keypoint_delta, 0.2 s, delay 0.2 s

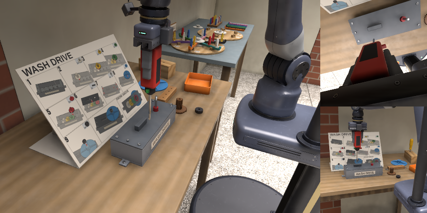R -13 229 564, -2 100 1, 38 0 92, 42. Base. Camera 493, 2 51 86, 100 -4 0

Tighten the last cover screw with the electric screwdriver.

R544506599505500512499499493 B500500500
